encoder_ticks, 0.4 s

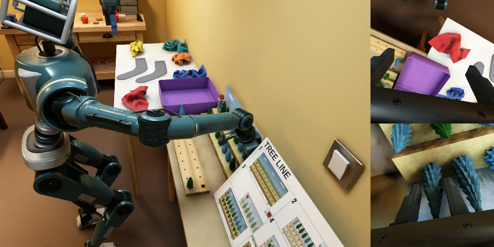R joints 100 53 -115 60 -85 58 -158, 620 -484 88, 36 -10 -93, 25 97 -1, 36. L joints 154 31 -99 99 149 -105 72, 269 103 446, 0 0 -100, 0 100 0, 110. Torso joints 331. Base. Camera 86 -974 758, 35 71 -61, 90 -42 3
3190,2652,735,2736,1083,2705,255,36,3806,2399,923,3171,3743,848,2869,110,331,0,0,2048

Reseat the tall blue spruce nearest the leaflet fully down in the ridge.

3255,2709,725,2856,1034,2744,321,36,3806,2400,923,3172,3743,848,2869,110,331,0,0,2048
